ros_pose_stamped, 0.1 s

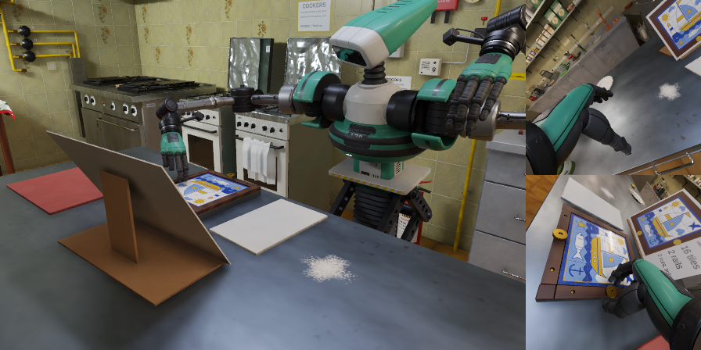R 490 -415 48, 1 3 -100, 45 89 3, 38, tips 15 20 125, 24 74 126, 6 73 126, -10 40 66, -21 39 59. L 379 366 307, 16 0 -99, -99 0 -16, 96, tips 15 12 123, 21 -106 124, 4 -106 125, -13 -107 122, -28 -104 102. Base. Camera 1163 598 468, -68 -65 -34, -69 72 -1
right_pose: {position: {x: 0.4900, y: -0.4147, z: 0.0476}, orientation: {x: 0.231, y: 0.973, z: 0.014, w: 0.002}}
right_gripper: {position: 0.0383}
right_thumb: {thumb_x: 0.0146, thumb_y: 0.0201, thumb_z: 0.1246}
right_index: {index_x: 0.0238, index_y: 0.0735, index_z: 0.1255}
right_middle: {middle_x: 0.0064, middle_y: 0.0733, middle_z: 0.1255}
right_ring: {ring_x: -0.0096, ring_y: 0.0398, ring_z: 0.0657}
right_little: {little_x: -0.0214, little_y: 0.0394, little_z: 0.0593}
left_pose: {position: {x: 0.3792, y: 0.3658, z: 0.3070}, orientation: {x: -0.706, y: 0.703, z: -0.055, w: 0.056}}
left_gripper: {position: 0.0960}
left_thumb: {thumb_x: 0.0150, thumb_y: 0.0120, thumb_z: 0.1231}
left_index: {index_x: 0.0211, index_y: -0.1057, index_z: 0.1242}
left_middle: {middle_x: 0.0040, middle_y: -0.1062, middle_z: 0.1253}
left_ring: {ring_x: -0.0125, ring_y: -0.1069, ring_z: 0.1215}
left_little: {little_x: -0.0281, little_y: -0.1044, little_z: 0.1022}
base: {forward: 0.0000, left: 0.0000, turn_left: 0.000}

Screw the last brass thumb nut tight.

right_pose: {position: {x: 0.4902, y: -0.4147, z: 0.0573}, orientation: {x: 0.231, y: 0.973, z: 0.014, w: 0.002}}
right_gripper: {position: 0.0644}
right_thumb: {thumb_x: 0.0146, thumb_y: 0.0051, thumb_z: 0.1245}
right_index: {index_x: 0.0238, index_y: 0.0885, index_z: 0.1256}
right_middle: {middle_x: 0.0064, middle_y: 0.0893, middle_z: 0.1255}
right_ring: {ring_x: -0.0096, ring_y: 0.0398, ring_z: 0.0658}
right_little: {little_x: -0.0213, little_y: 0.0395, little_z: 0.0593}
left_pose: {position: {x: 0.3793, y: 0.3659, z: 0.3069}, orientation: {x: -0.706, y: 0.703, z: -0.055, w: 0.056}}
base: {forward: 0.0001, left: -0.0001, turn_left: 0.000}
